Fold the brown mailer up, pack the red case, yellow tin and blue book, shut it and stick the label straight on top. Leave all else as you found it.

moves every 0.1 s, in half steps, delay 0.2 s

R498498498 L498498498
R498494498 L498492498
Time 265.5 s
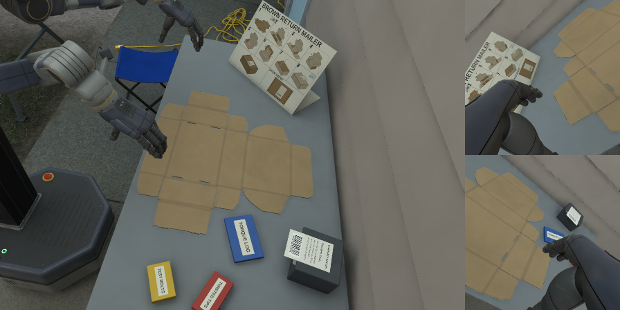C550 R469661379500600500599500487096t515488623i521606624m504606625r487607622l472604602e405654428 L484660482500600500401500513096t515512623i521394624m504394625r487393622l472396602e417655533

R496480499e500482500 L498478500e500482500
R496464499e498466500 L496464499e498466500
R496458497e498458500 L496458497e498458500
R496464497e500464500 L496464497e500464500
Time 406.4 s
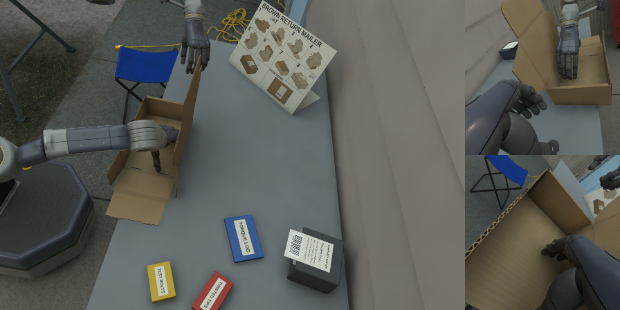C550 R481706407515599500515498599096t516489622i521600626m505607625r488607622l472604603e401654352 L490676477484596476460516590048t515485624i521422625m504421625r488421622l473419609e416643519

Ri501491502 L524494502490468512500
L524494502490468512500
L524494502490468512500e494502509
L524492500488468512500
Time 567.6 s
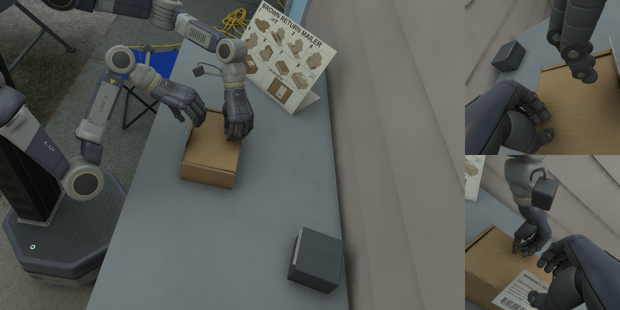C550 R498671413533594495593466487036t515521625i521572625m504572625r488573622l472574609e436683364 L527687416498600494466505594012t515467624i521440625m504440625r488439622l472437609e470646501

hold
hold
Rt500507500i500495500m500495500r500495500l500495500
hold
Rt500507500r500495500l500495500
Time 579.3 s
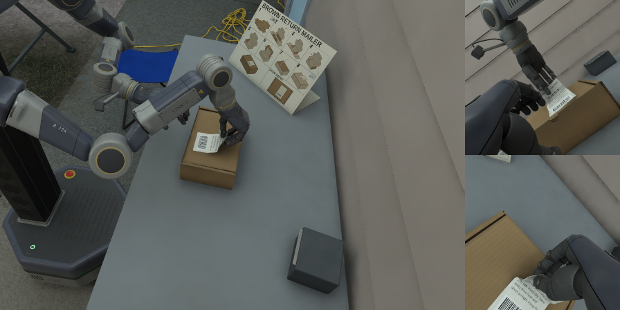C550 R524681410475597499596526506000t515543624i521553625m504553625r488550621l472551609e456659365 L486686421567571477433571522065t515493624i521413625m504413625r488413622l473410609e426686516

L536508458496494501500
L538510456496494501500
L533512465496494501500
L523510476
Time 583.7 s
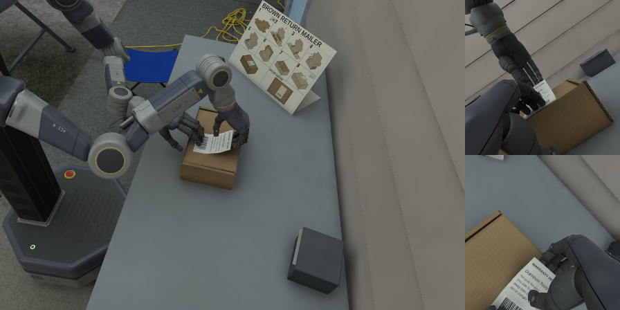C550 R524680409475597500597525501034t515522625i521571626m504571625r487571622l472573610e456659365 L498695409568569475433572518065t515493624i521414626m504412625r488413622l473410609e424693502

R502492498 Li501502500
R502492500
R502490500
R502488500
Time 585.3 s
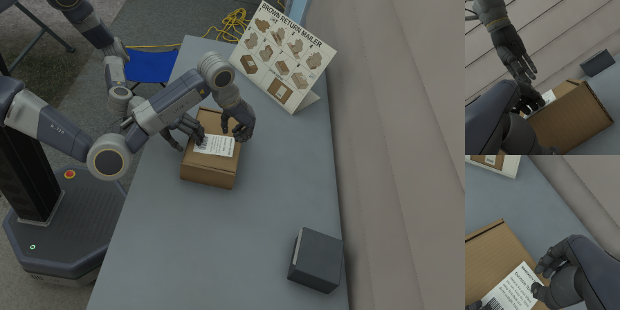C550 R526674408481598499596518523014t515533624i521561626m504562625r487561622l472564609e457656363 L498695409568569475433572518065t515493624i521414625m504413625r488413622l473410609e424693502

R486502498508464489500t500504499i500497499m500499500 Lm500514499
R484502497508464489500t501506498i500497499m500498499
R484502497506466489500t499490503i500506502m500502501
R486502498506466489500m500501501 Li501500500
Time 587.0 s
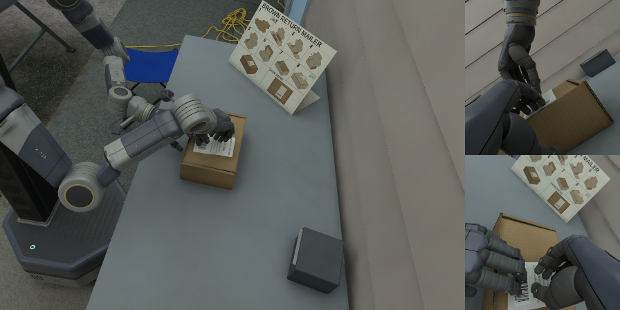C550 R513683408501600507560494580012t515533624i521560625m504560625r487561622l473563609e442675353 L498695409568569475433572518065t515493624i521413625m504413625r488413622l473410609e424693502

R500524500
R502524498
R509518497 Li501500500
R519512497
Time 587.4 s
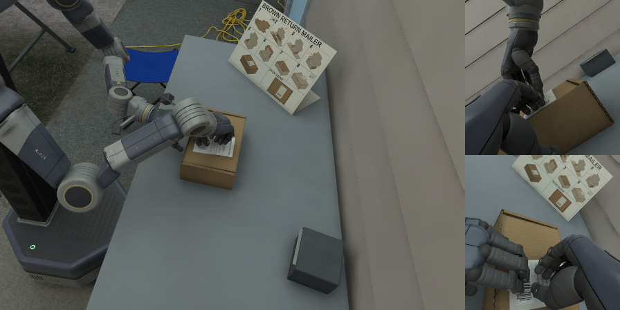C550 R514686408500600507560494580012t515533624i521560625m504560625r487561622l473563609e441676353 L498695409568569475433572518065t515493624i521413625m504413625r488413622l473410609e424693502

R527508495
R534510494m499503502
R534510492t497501500m499504502e516482499
R534510494m499504502e516480499
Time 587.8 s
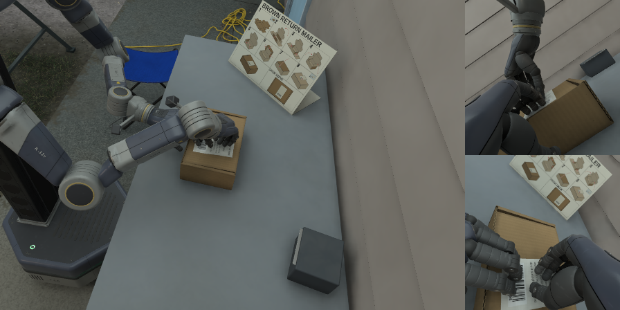C550 R518686407501600507560494580011t517533624i521560625m504558624r487561622l473563609e442674354 L498695409568569475433572518065t515493624i521413625m504413625r488413622l473410609e424693502

R532510493t497502500i500499500m500501501 Lm499515498
Rt498505499i500496499m501499500
R506510499t498507498i500495499m501498499
Rt498505498
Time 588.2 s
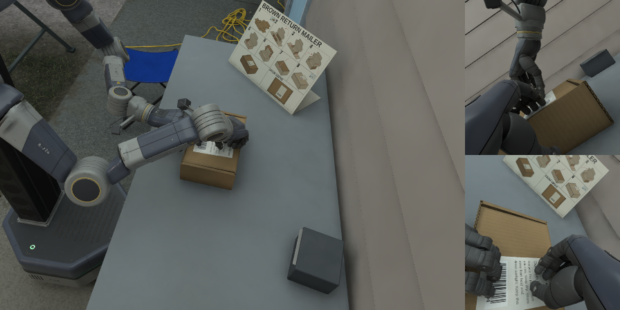C550 R524687406500600507560494580010t518535624i521560625m504560625r487561622l473563609e446670354 L498695409568569475433572518065t515493624i521413625m504413625r488413622l473410609e424693502

Rt499501500i500499500
Rt499497501i500502500m499501501 L498510502m501514499
Rt499496502i500503501 L491508503
Rt499495502 L483504503
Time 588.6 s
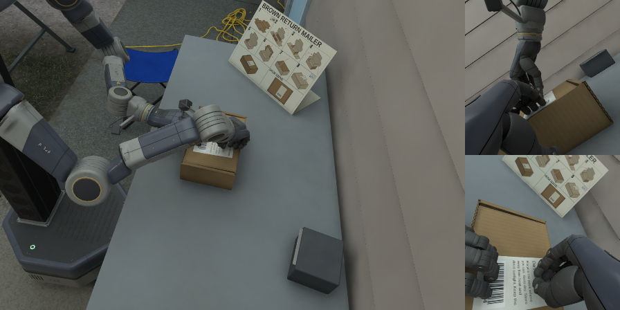C550 R525687406501600507560494580001t516540622i521556624m505558624r487561622l473563609e447670354 L498695409568569475433572519065t515493624i521413625m503413625r488413622l473410609e424693502

Rm500502501 L477504502m500515498
R497508495i500501500 L473506501
R497508485t498495501i500502500m500502501 L473508501
R496508475 L477510502
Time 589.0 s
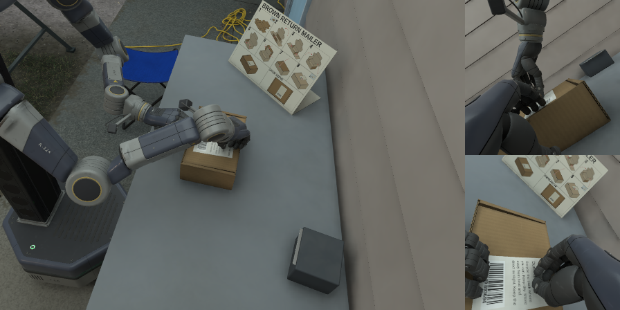C550 R525687406501600507560494580003t517540623i521558625m504558624r487561622l473563609e447670354 L496695410568569475433572518065t515493624i521413625m504414626r488413622l473410609e423693503

R497508471t498494501 L486510501m501512498
R493508470m500501501 Lm501512498
R481508480t499497501i500499500 Li499501500
R468508494t499500500i500498499m500499500 Lm500512498
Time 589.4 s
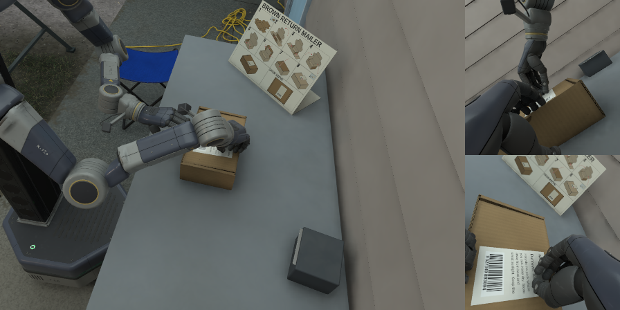C550 R525687402501600507560493580006t517539623i521560625m504559624r487561622l473563609e446670353 L491695411568569475433572518065t515493624i522413625m504414626r488413622l473410609e422692505

R461508501t500503500i500497499
R459508505
R459506505t501501500
R459506505t501497501i500500501m500501501 Lm500511498
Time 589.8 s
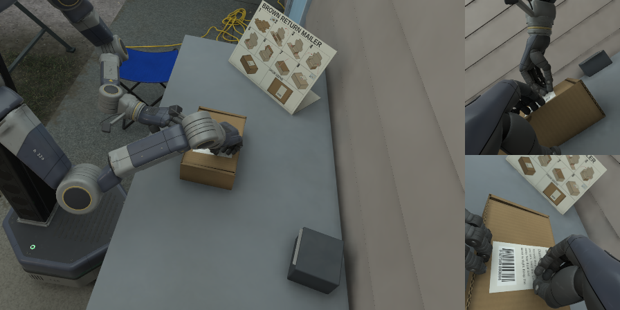C550 R519687401501600507560493580002t515540622i521558624m504558624r487561622l473563609e442673351 L491695411568569475433572518065t515493624i521413625m504414625r488413622l473410609e422692505

R459504505t500495501i500501501
R459504505 Li500502500
R460504505t500496501i500502500
R464502506t500496501m500501501 Lm501511498
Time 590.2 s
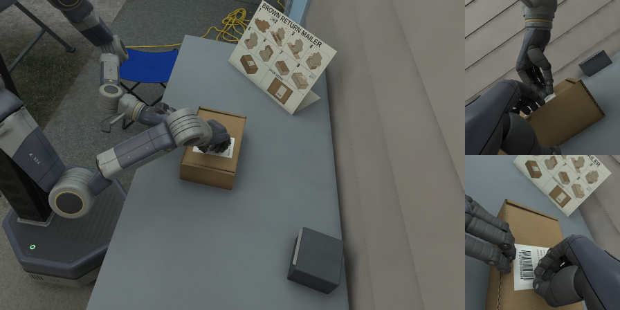C550 R510687402501600507560494580003t515540623i521558625m504558624r487561622l473563609e437678351 L491695411568569475433572518065t515493624i521413625m504414625r488413622l473410609e422692505

R480490509
R500478510t500497501 Li501502500
R514478511t500497501i500501500m500501500
R522488512
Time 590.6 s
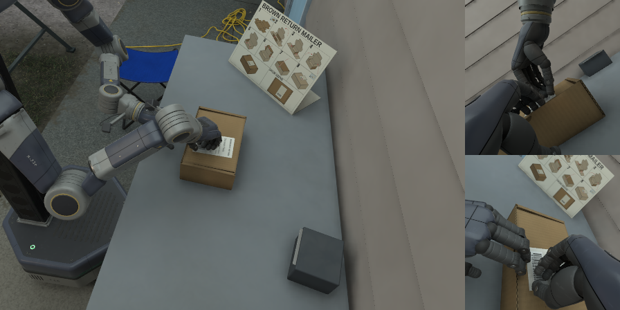C550 R505686403501600507560494580008t515536623i521559625m504559625r487561622l473563609e434681351 L491695411568569475433572518065t515493624i521413625m504414625r488413622l473410609e422692505

R538494517 Lm500510499
R553498522
R564500528
R564500528 Li499502500
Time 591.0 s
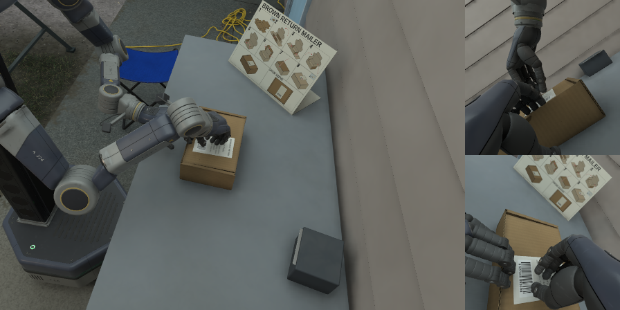C550 R512684406500600507560494580011t515534624i521560625m504560625r487561622l473563609e440676352 L491695411568569475433572518065t515493624i522413625m504414625r488413622l473410609e422692505

R547502521
R528508511
R517514507
R508520503
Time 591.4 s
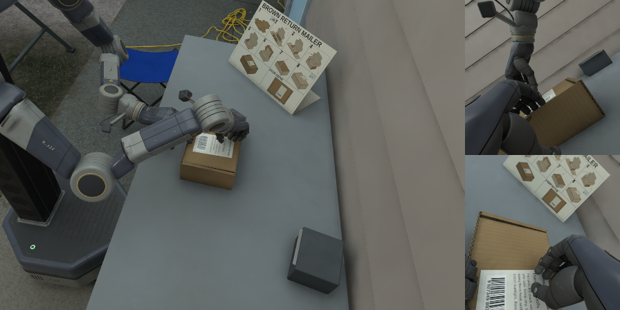C550 R525684411500600507560495580011t515534624i521560625m504560625r487561622l473563609e448669357 L491695411567569475433572518065t515493624i521413625m504414625r488413622l473410609e422692505

R489516502e493508493
R471512503 Lm500510499
R461510503
R457510502t502497501m500501501
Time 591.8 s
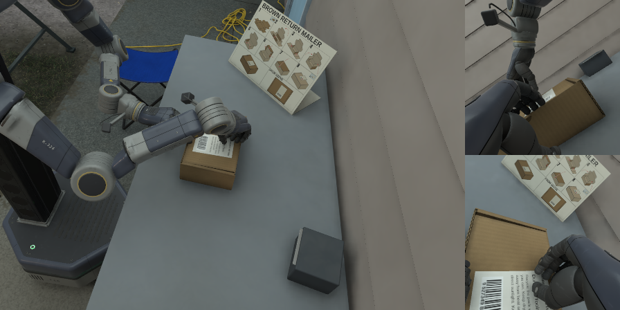C550 R525687412501600507560494580009t514536624i521560625m504560625r487561622l473563609e448669357 L491695411567569475433572518065t515493624i521413625m504414625r488413622l473410609e422692505

R457508504t502495502 Lm500509499
R457508504 Lm500509500
R457508502t502494502m500501501
R457508502
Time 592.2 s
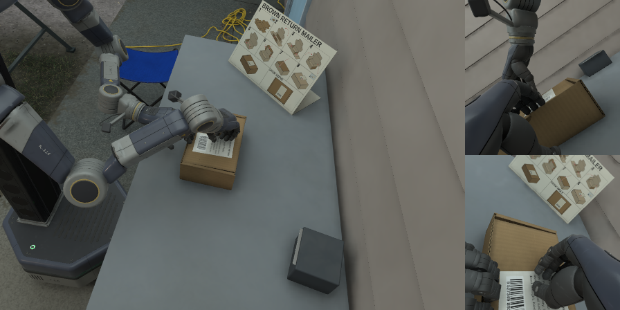C550 R518687413501600507560493580009t514536624i521560625m504560625r487561622l473563609e444673355 L491695411567569475433572518065t515493624i521413625m504414625r488413622l473410609e422692505

R459508503t502494501
R461508501t502493501 Lm501509499
R475508502m500500499 Li501503500
Li501503501
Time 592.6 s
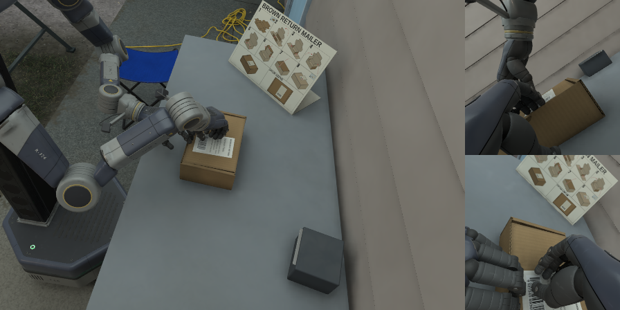C550 R510687414501600507560494580010t514535624i521560625m504561626r487561622l473563609e439678355 L491695411567569475433572518065t515493624i521413625m504413626r488413622l473410609e422692505

R494506501
hold
R496502499t502489501i500505500m500505500r500506500l500505500 L496504497
R498486500t502479500i500514500m500513500r500509500l499514500 L490490498
R498466498t502472499i500518500m500517500r500515500l499516500 L484474501
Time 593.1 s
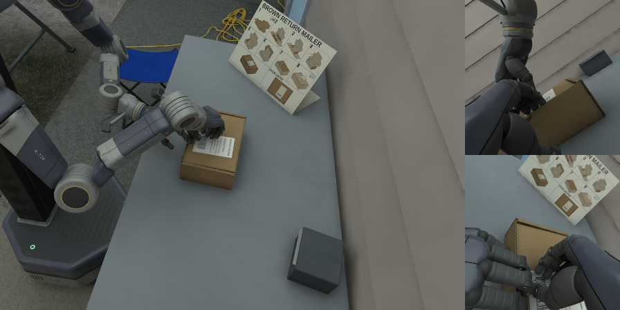C550 R507687414501600507560494580012t515533624i521560625m504561625r487561622l473563609e438679355 L491695411568569475433572518065t515493624i522413626m504414625r488413622l473410609e422692505

R498452489t499485499m500514500l500512500 L482464509i499501499m500505499
R496452479500502498500t498498499r500510500l501507500 L487464518502500502500i499498499m500498500
R492462464503506496500t498505500 L495472530503500507500m499493500
R489472449503510494500l500502500 L501478541504500509500i500498500m499492501
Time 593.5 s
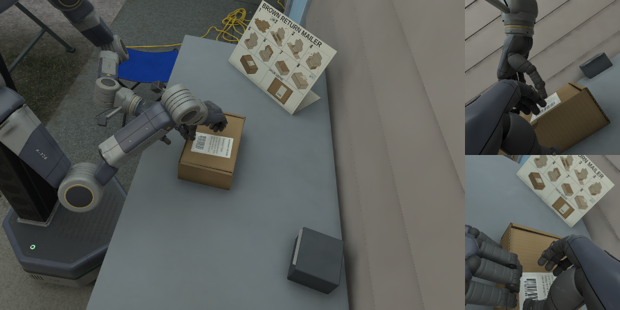C550 R507680412501600507560494580054t516509624i521578625m504578625r487575622l472579609e440676354 L489690412566571475432571519060t515493624i521416626m505422625r488413622l473410609e422692505

R484474430505512493500 L504474558506502511500
R479472415505512493500r500501500 L505470576506500513500
R477470411505514493500t500501500e466510463 L507468587507500516500
R477470411505514493500e468508464 L507466589509500516500
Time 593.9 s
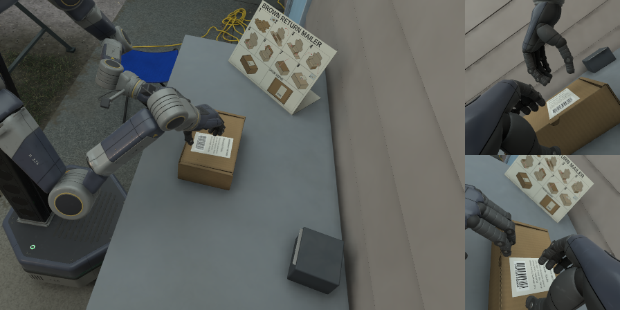C550 R505674402505599509565489576051t515513624i521579625m504579625r487579622l473582609e437677350 L489685420562575477428566521065t515493624i521413625m504414625r488413622l473410609e424688512

R478470409505514493500 L507464589509500516500
R480472409505514493500 L507466587507502518500e493428576
R479472411505514493500 L507468587507502518500e486416577
R479472415505514493500 L506468582507500516500e479416569
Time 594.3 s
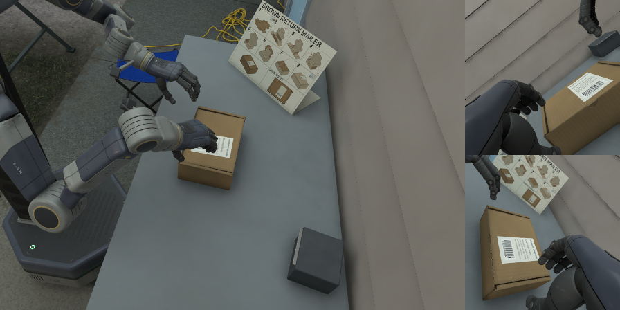C550 R501667382512598513571482568050t515514624i521579625m504579625r487580622l472582609e430680342 L491678440552583482421556525065t515493624i521413625m504413625r488413622l473410609e424677528

R482476430503510492500 L504474568506500513500e476428553
R487482449503508494500 L501480549504500509500e479444537
R493490472 L499490526503500505500
hold
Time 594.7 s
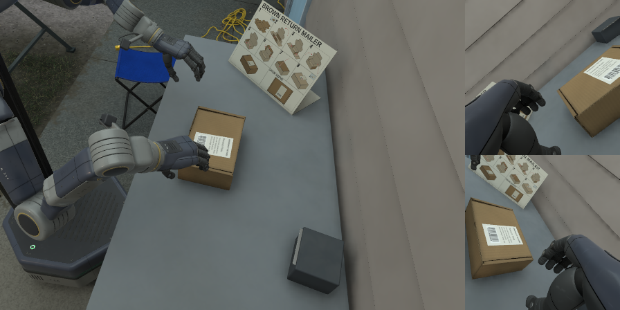C550 R497661363520597515576474559050t515514624i521579625m504579625r487580622l472582609e424680338 L492672459542590486415544528065t515493624i521413625m504413625r488413622l473410609e419660543

L500500500
R498500500
R499500504t500504500i500496500m500496500r500496500l500496500
R509506520500496502500t500512500i500489500m500489500r500488500l500488500
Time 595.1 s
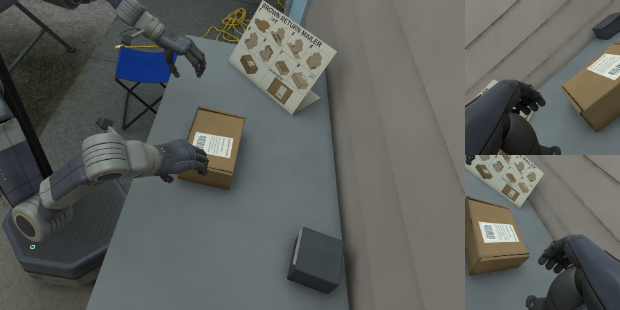C550 R497661361521597516577474558050t515514624i521579625m504579625r487580622l472582609e424680337 L492671461540591487414543529065t515493624i521413625m504413625r488413622l473410609e418656546

R521514542497492504500i500489500m500489500r500488500l500488500
R533522565495488505500t500511500i500489500m500489500r500487500l500488500
R542528581493484507500t500509500i500490500m500490500r500494500l500495500
R545528587493482507500t500508500i500497500m500496500r500494500l500495500
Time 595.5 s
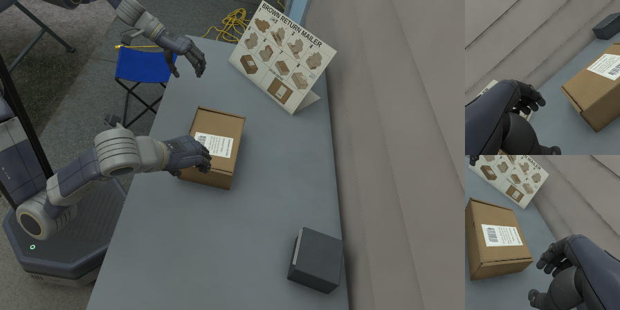C550 R499662365519597515576476561032t515523624i521570625m504571625r487570622l472572609e425680338 L492671461541590487414543529065t515493624i521413625m504413625r488413622l473410609e418656546

R545528587493482507500t500503500i500496500m500495500l500496500
R545530587493482507500t500503500
R545530587493482507500t500505498i500496499
R543528587493484507500t500501500i500499500
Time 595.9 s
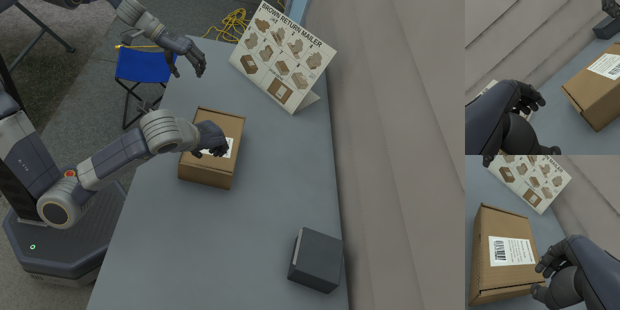C550 R510669386510599512567485572015t515532624i521562625m504562625r487562622l472564609e435676343 L492671461540590487414543529065t515493624i521413625m504413625r488413622l473410609e418656546

R542528583493484505500t501507498i500497499m500498499
R535524567495486503500t500498501i500501501m501500500
R525522551497490504500t500505499i500498500m500498500
R516524535t499496501i500502501m500501501
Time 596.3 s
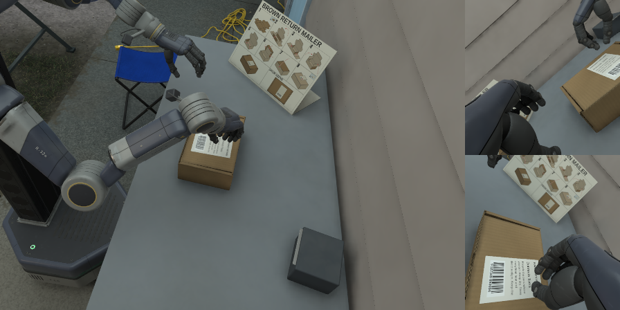C550 R520676404503600507558493581008t516536623i521559625m504559625r487561622l472563609e445670351 L492671461540590487414543529065t515493624i521413625m504413625r488413622l473410609e418656546

R512530524500498500500i500501500e504498511
R507534516i500501500
R504532509
R501528504
